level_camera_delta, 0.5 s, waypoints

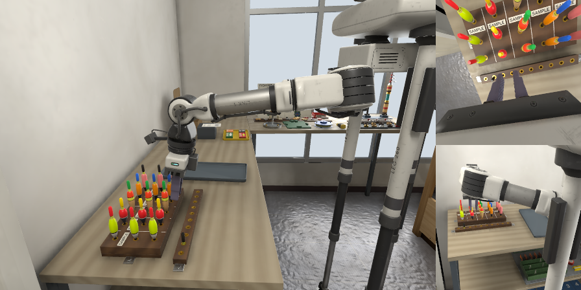R -118 328 584, -17 99 1, 7 0 100, 21. Base. Camera 457, -1 32 95, 100 2 0

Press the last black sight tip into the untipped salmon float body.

R521564437499500500500 B500500500
